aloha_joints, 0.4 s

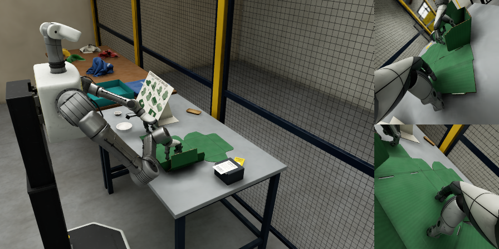R joints 33 20 -64 93 9 -61 51, 585 18 18, 2 0 -100, 90 44 1, 82, tips 11 2 134, 25 99 135, 7 101 135, -11 43 72. L joints 20 59 -47 97 88 -25 -47, 579 319 15, 23 -13 -97, -51 83 -23, 21, tips 15 -24 123, 17 -75 124, 7 -47 80, -11 -43 72. Torso joints 821. Base. Camera -29 -1387 1063, 39 79 -48, 90 -44 2
[0.352, 1.036, -0.821, 1.692, 1.530, -0.432, -0.818, 0.20, 0.015, -0.024, 0.123, 0.017, -0.075, 0.124, 0.007, -0.047, 0.080, -0.011, -0.043, 0.072, 0.570, 0.354, -1.124, 1.619, 0.159, -1.068, 0.884, 0.79, 0.011, 0.002, 0.134, 0.025, 0.099, 0.135, 0.007, 0.101, 0.135, -0.011, 0.043, 0.072, 0.821, 0.000, 0.000, 0.000]

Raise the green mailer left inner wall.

[0.331, 1.066, -0.769, 1.763, 1.597, -0.411, -0.838, 0.09, 0.015, -0.026, 0.123, 0.017, -0.074, 0.124, 0.007, -0.047, 0.081, -0.011, -0.043, 0.072, 0.550, 0.348, -1.128, 1.582, 0.131, -1.021, 0.896, 0.64, 0.014, 0.023, 0.134, 0.025, 0.099, 0.135, 0.007, 0.097, 0.137, -0.011, 0.043, 0.072, 0.820, 0.000, 0.000, 0.000]
